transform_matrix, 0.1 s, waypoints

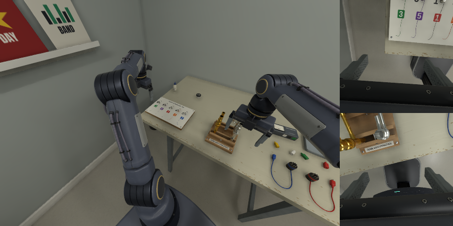R 443 42 1055, 0 0 -100, 0 -100 0, 110. L 363 588 1024, -1 0 -100, 17 -99 0, 110. Camera 32 58 1454, 53 49 -69, 68 -73 0
right matrix: 1.000 0.000 -0.002 0.443 0.000 -1.000 -0.001 0.042 -0.002 0.001 -1.000 1.055; gripper: 0.110
left matrix: 0.986 0.166 -0.006 0.363 0.166 -0.986 -0.001 0.588 -0.006 0.000 -1.000 1.024; gripper: 0.110

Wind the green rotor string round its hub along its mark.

done
